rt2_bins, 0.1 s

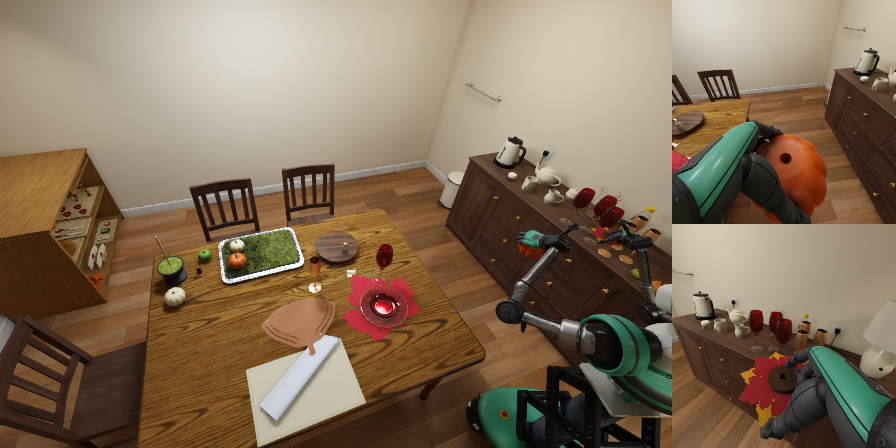R 610 -209 403, 55 13 -83, 49 -85 19, 61, tips 15 -5 124, 15 97 126, 6 45 63, -10 43 56, -22 42 51. L 520 216 431, 27 -46 -84, -86 -51 0, 96, tips 15 19 119, 21 -107 124, 4 -108 125, -13 -105 122, -27 -100 105. Base. Camera -449 1177 1414, 73 -3 -68, 0 -100 5

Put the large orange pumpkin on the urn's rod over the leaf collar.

0 128 128 128 128 128 128 133 128 128 128 128 128 128 128 128 128 128 128 128 128 128 128 128 128 128 128 128 128 0 128 128 128 128 128 128 128 128 128 128 128 128 128 128 128 137 127 130
